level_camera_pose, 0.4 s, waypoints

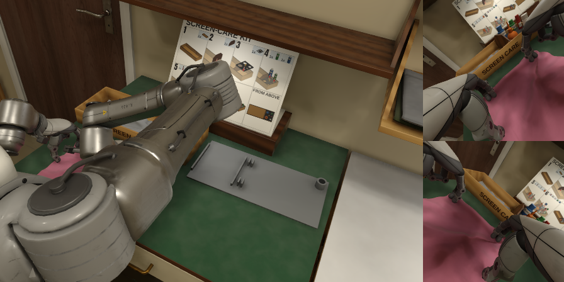R -218 775 731, 1 100 1, 24 -1 97, 66, tips 12 10 134, 25 93 136, 7 92 135, -11 43 71. L -389 776 803, 1 100 1, -53 2 -84, 65, tips 12 -11 134, 26 -92 135, 7 -92 135, -11 -43 70. Base. Camera 800, 6 65 76, 100 -9 0
R445694433501600501524499597066t500500500i500500500m500500500r500500500 L403694451501600501447502416065t500500500i500500500m500500500r500500500 B500500500

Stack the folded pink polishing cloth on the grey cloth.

R446696433t500500499i500498500m499500500r500500501 L403696451501600501447502415066t500501500r500500501
